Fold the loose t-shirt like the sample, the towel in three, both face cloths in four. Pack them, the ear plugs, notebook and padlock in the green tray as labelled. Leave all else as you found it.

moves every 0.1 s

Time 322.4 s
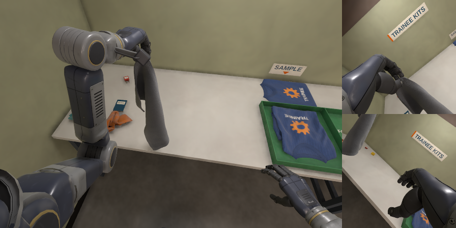C550 R586647296488587549479450584070t515505624i521589626m504589625r487590621l472592608e533630222 L483572368516588544469547418000t515457622i521441626m504443625r487447622l472446609e450612306 E510550

hold
hold
hold
hold
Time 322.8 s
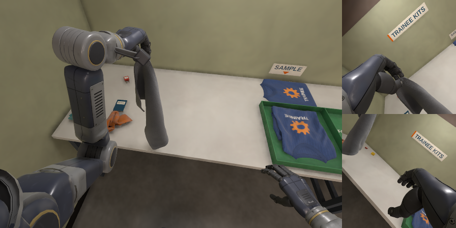C550 R586647296488587549479450584070t515505624i521589626m504589625r487590621l472592608e533630222 L483572368516588544469547418000t515457622i521441626m504443625r487447622l472446609e450612306 E510550

hold
hold
hold
hold
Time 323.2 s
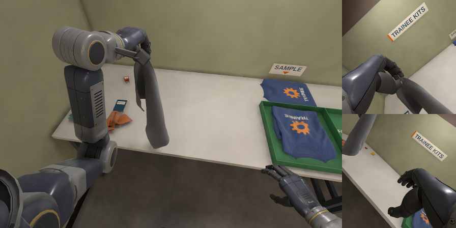C550 R586647296488587549479450584070t515505624i521589626m504589625r487590621l472592608e533630222 L483572368516588544469547418000t515457622i521441626m504443625r487447622l472446609e450612306 E510550

hold
R496500500501500502500 L500499496500498500500
R491499502501501505500t500501500i500501500r500499500l500499500 L500499494499496500500
R486499505502501508500i500499500 L501500491499495500500
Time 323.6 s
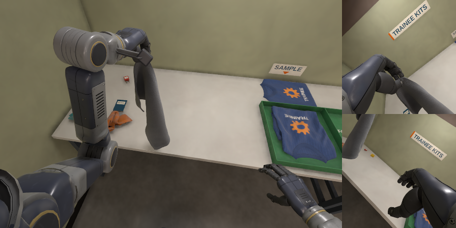C550 R584647297484585550482448584069t515505624i521589626m504589625r487590621l472591609e531629221 L483572366515589544472546416000t515457622i521441626m504443625r487447622l472446609e451612306 E510550

R483500506503501509500t500499500i500501500r500499500 L501500490499493500500
R481500506503501510500t500504500i500498500m500499500 L501500489498492500500
R481499507502502510500t500501500r500499500l500499501 L501500489498493500500
R481499507502502511500t500506500m500498500 L501500490498493501500
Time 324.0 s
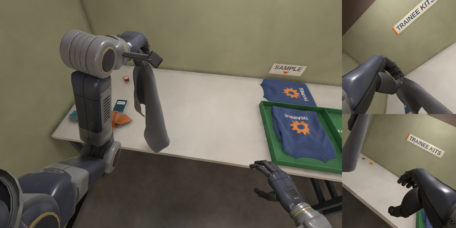C550 R575647300472580553493443582066t515507625i521588626m504588625r487589621l472591609e528627219 L483572362510590543481544412000t515457622i521441626m504443625r487447622l472446609e453611306 E510550

R482500507503501510500t500499500r500499500 L501501490498492501500
R482500506503501510500t500504500i500499500r500499500 L501502490498492500500
R481500506503501511500t500499500i500501500r500499500 L501502491498492500500
R482500506503502511500t500499500i500499500m500499500r500499500 L502501491498492500500
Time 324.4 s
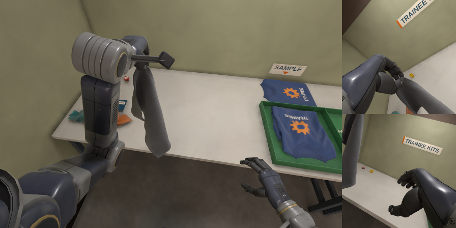C550 R566646304461572557504439579064t515509625i521587626m504587625r488588621l472590609e524625216 L484573359504591541493541409000t515457622i521441626m504443625r487447622l472446609e455611307 E510550

R483499505503502509500 L501501491498493500500
R490499503502501505500e492497504 L501501494499496501500
R497500500501500502500e494499511
Re495500512
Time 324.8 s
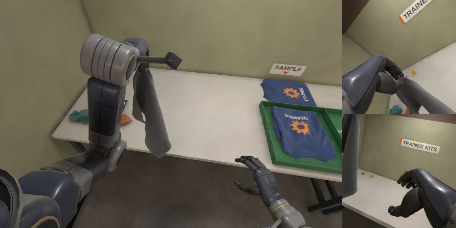C550 R563646306457568559509438578064t515507625i521586626m504586625r488587621l472590609e520623217 L484574357501592540497540408000t515457622i521441625m504443625r487447622l472446609e457610308 E510550

R498500500500500501500t500501500r500499500l500499500e495499510 L500500498500499500500
R491499502501500505500t500506500i500498500m500498500e493497504 L501501495499496500500
R484499504502501509500t500500499i500501500m500499500r500499500l500499500e491495501 L502501493499494500500e510500499
R482500505503502511500t500499500i500499500e488494503 L502501493499493500500e528504493
